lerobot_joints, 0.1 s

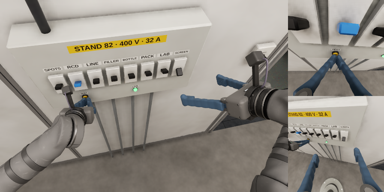R joints 113 61 -46 134 -136 140 11, 387 -259 1342, 75 9 -66, 12 -99 0, 124. L joints 85 36 -70 115 -155 93 28, 624 62 1135, 71 -27 -65, -36 -93 0, 0. Camera 198 47 1769, 47 -27 -84, -44 -90 4
{"right_j1.pos": 112.8, "right_j2.pos": 61.4, "right_j3.pos": -45.7, "right_j4.pos": 133.6, "right_j5.pos": -136.4, "right_j6.pos": 140.3, "right_j7.pos": 10.7, "right_grip.pos": 100, "left_j1.pos": 85.0, "left_j2.pos": 36.4, "left_j3.pos": -70.5, "left_j4.pos": 114.8, "left_j5.pos": -155.3, "left_j6.pos": 93.1, "left_j7.pos": 27.7, "left_grip.pos": 0}

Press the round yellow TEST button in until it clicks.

{"right_j1.pos": 112.5, "right_j2.pos": 61.4, "right_j3.pos": -45.7, "right_j4.pos": 133.5, "right_j5.pos": -136.5, "right_j6.pos": 140.1, "right_j7.pos": 10.6, "right_grip.pos": 100, "left_j1.pos": 84.9, "left_j2.pos": 35.5, "left_j3.pos": -70.5, "left_j4.pos": 112.5, "left_j5.pos": -155.1, "left_j6.pos": 91.8, "left_j7.pos": 26.9, "left_grip.pos": 0}
